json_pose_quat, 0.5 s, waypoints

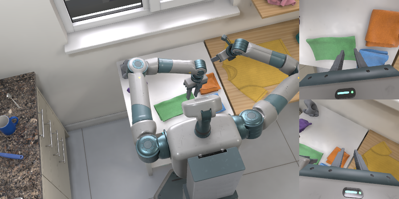R 610 -275 968, 48 26 -84, 41 -91 -5, 40. L 472 -90 840, -3 14 -99, 21 -97 -15, 40. Base. Camera -530 254 2536, 52 -5 -85, -22 -97 -8
{"right": {"position": [0.610, -0.275, 0.968], "rotation": [0.084, -0.939, -0.192, -0.272], "gripper": 0.040}, "left": {"position": [0.472, -0.090, 0.840], "rotation": [0.074, -0.991, -0.109, 0.007], "gripper": 0.040}, "base": [0.000, 0.000, 0.000]}

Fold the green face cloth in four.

{"right": {"position": [0.611, -0.275, 0.969], "rotation": [0.079, -0.922, -0.244, -0.291]}, "left": {"position": [0.473, -0.100, 0.833], "rotation": [0.077, -0.993, -0.086, 0.008]}}
